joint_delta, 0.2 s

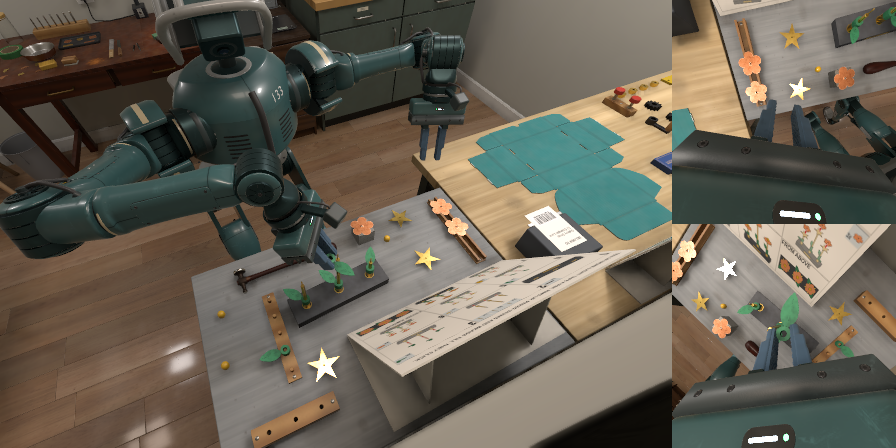R joints 116 37 -96 100 -75 73 22, 496 -85 201, 28 29 -92, 66 -75 -3, 18. L joints 98 71 -70 116 -78 92 9, 420 273 192, 27 -22 -93, -63 -77 0, 22. Torso joints 288. Base. Camera 749 -252 694, -49 36 -79, 62 78 -2

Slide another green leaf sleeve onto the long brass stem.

R491492523523497476444492 L500500500500500500500500
